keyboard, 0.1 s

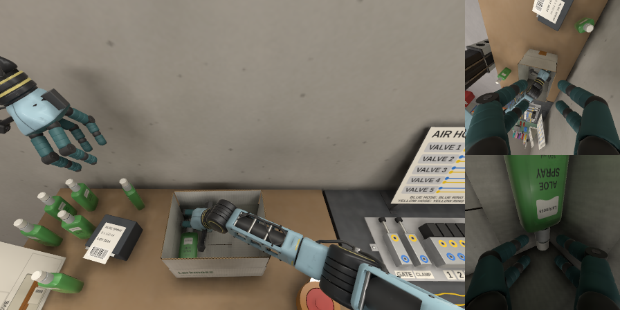R -135 710 308, -50 82 28, -86 -52 -2, 40, tips 19 -28 131, 19 28 131, -19 27 131, -19 -28 131. L -295 319 286, 37 93 -9, -17 16 97, 44, tips 18 30 131, 19 -30 131, -19 -30 131, -19 30 131. Base. Head 0 49. Camera 758, 0 75 66, 100 0 0

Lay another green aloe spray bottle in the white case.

R> d1 x1 L> a7 f6 w2 k1 q3 j1 x1
